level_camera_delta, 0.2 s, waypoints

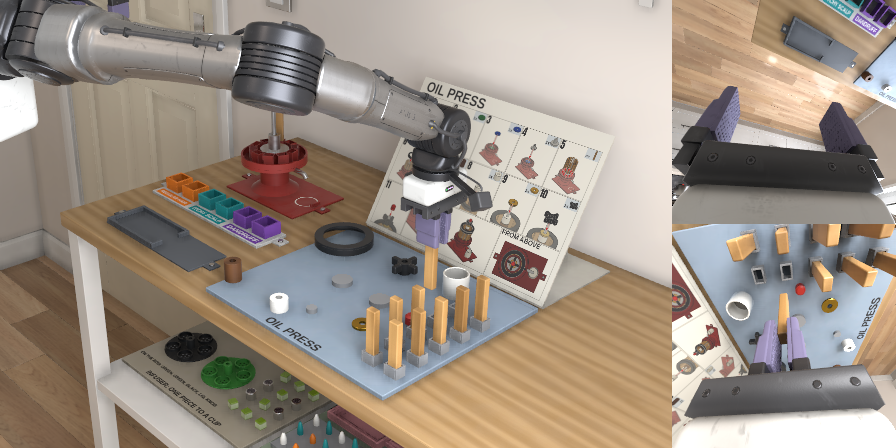R 151 679 1363, 0 100 0, -70 0 -72, 11. L -421 449 1751, 0 100 0, 83 0 -56, 94. Base. Camera 837, 0 44 90, 100 -1 0

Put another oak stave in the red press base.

R477482545500490501489 L500500500 B500500500
